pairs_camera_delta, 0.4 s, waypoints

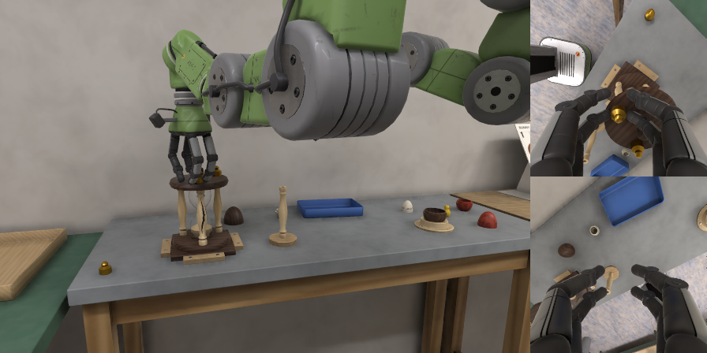R 109 -110 915, 0 98 20, 96 5 -28, 37, tips 18 -27 147, 18 26 147, -18 26 147, -18 -26 147. L -157 -1 755, 1 98 19, -73 -12 67, 22, tips 18 19 147, 18 -19 147, -18 -19 147, -18 20 147. Base. Camera 334, -1 -98 -20

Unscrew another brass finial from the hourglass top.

R: position x=+0 y=+0 z=+0 rotation rx=+0.0 ry=+0.2 rz=-0.1 grip=+1 thumb thumb_x=+0 thumb_y=+0 thumb_z=+0 index index_x=+0 index_y=+0 index_z=+0 middle middle_x=+0 middle_y=+0 middle_z=+0 ring ring_x=+0 ring_y=+0 ring_z=+0 | L: position x=-2 y=+1 z=+2 rotation rx=+0.2 ry=+10.0 rz=+2.3 grip=-11 thumb thumb_x=+0 thumb_y=-6 thumb_z=-2 index index_x=+0 index_y=+8 index_z=-3 middle middle_x=+0 middle_y=+8 middle_z=-3 ring ring_x=+0 ring_y=-8 ring_z=-3 | base forward=+0 left=+0 turn_left=+0.0
